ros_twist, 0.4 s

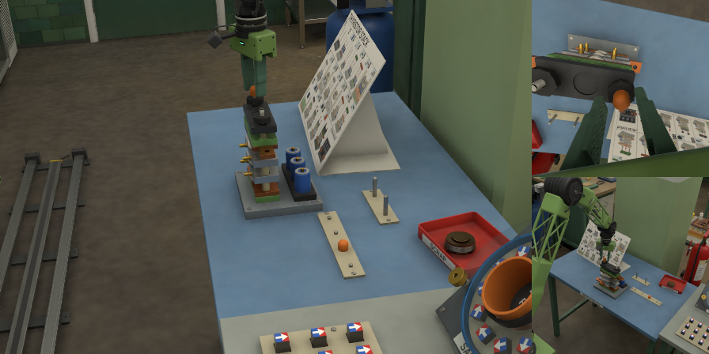R 771 69 223, 0 1 -100, -41 91 1, 36. Base. Camera 592 -1400 793, 11 88 -46, 99 -15 -5

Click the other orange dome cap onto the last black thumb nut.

twist: {linear: {x: 0.002, y: -0.008, z: 0.063}, angular: {x: 0.00, y: 0.00, z: 0.00}}
gripper: {position: 0.036}
cmd_vel: {linear: {x: 0.000, y: 0.000}, angular: {z: 0.000}}
